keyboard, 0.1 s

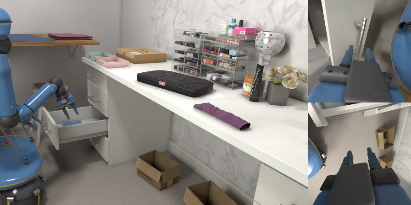R -458 635 1545, 32 93 20, 79 -38 48, 45. L -739 786 1699, 60 71 37, -60 71 -37, 39. Base. Camera 1126, 2 32 95, 100 -6 0

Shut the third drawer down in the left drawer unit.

-
